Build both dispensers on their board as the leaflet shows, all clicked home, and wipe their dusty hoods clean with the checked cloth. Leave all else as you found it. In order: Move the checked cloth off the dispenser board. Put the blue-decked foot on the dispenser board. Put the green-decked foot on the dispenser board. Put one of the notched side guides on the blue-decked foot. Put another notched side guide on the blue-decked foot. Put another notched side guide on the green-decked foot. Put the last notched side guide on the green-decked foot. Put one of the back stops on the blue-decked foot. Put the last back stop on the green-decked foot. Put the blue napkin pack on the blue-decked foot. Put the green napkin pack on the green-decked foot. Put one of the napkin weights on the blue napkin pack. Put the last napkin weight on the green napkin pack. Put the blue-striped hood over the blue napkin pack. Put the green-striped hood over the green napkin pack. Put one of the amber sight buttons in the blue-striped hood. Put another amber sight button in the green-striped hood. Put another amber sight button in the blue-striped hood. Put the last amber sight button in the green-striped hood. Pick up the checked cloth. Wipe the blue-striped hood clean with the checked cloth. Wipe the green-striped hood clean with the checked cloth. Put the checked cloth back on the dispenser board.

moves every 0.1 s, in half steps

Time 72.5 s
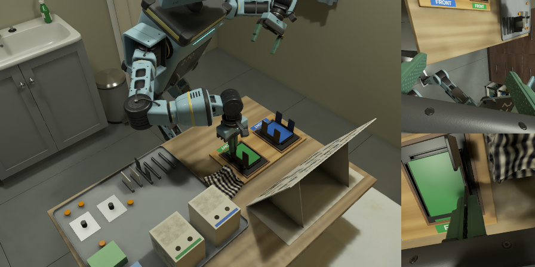C544 R526738476504600494423500436002e447688475 L563693581457568441425437482110e599695678

R491506505
R487506506
R487506506
R487504506
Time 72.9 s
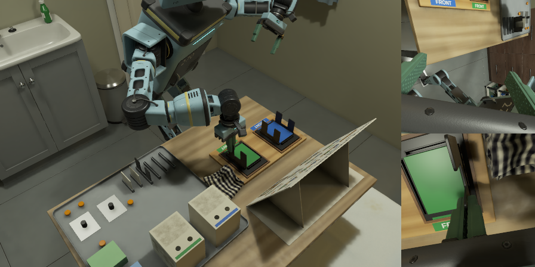C544 R524739477505600494423500436002e445688475 L563693581457568441425437482110e599695678

R489500505500500500500
R489502505
R493502506
R497502505
